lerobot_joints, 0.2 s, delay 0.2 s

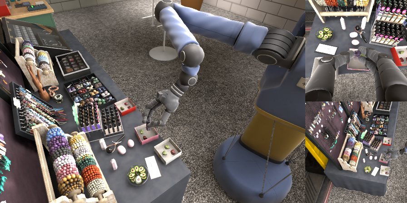R joints 143 81 -141 140 -77 -38 -102, 618 -535 849, 63 -29 -72, -42 -91 -1, 10, tips 0 -16 176, 15 14 178, -15 17 179. Torso joints 489. Camera 1022 -197 1486, -56 -45 -69, -62 78 0
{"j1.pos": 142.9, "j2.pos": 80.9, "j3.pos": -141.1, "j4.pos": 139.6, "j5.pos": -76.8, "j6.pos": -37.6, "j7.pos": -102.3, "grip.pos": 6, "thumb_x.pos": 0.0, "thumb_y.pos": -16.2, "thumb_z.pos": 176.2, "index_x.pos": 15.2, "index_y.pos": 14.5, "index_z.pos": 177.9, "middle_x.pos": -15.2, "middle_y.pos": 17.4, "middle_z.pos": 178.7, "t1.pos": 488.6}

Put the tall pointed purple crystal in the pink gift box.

{"j1.pos": 138.0, "j2.pos": 82.5, "j3.pos": -136.6, "j4.pos": 140.1, "j5.pos": -77.8, "j6.pos": -38.8, "j7.pos": -102.8, "grip.pos": 0, "thumb_x.pos": 0.0, "thumb_y.pos": -7.5, "thumb_z.pos": 172.6, "index_x.pos": 15.2, "index_y.pos": 8.8, "index_z.pos": 175.9, "middle_x.pos": -15.2, "middle_y.pos": 7.1, "middle_z.pos": 174.8, "t1.pos": 489.2}
